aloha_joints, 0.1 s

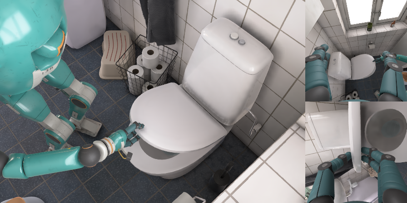R joints 34 32 -22 102 -107 43 -51, 473 -28 624, 34 83 -44, -19 -40 -90, 19, tips 0 -18 144, 12 19 145, -12 19 146. L joints 66 103 34 126 -71 83 -62, 395 237 1210, 77 -40 -50, -53 -84 -15, 126, tips 0 75 145, 12 -74 147, -12 -74 147. Torso joints 345. Camera 724 -440 1652, -22 46 -86, 90 43 0
[1.143, 1.804, 0.594, 2.200, -1.231, 1.445, -1.074, 1.00, 0.000, 0.075, 0.145, 0.012, -0.074, 0.147, -0.012, -0.074, 0.147, 0.585, 0.550, -0.389, 1.788, -1.861, 0.751, -0.899, 0.15, 0.000, -0.018, 0.144, 0.012, 0.019, 0.145, -0.012, 0.019, 0.146, 0.345]

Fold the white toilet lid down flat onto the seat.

[1.143, 1.803, 0.594, 2.201, -1.232, 1.446, -1.074, 1.00, 0.000, 0.075, 0.145, 0.012, -0.074, 0.147, -0.012, -0.074, 0.147, 0.538, 0.522, -0.365, 1.626, -1.629, 0.731, -1.241, 0.15, 0.000, -0.019, 0.145, 0.012, 0.018, 0.145, -0.012, 0.016, 0.145, 0.345]
